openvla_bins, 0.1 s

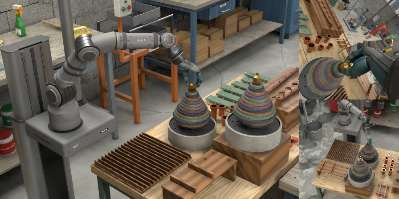R 175 -61 1871, 3 88 48, 96 12 -27, 17, tips 12 24 104, 20 53 105, 5 54 105. Base. Camera 1089, -4 -88 -47

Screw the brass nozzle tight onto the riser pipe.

128 128 128 129 162 146 9 128 128 128 128 128 128 128 128 128 128 128 128
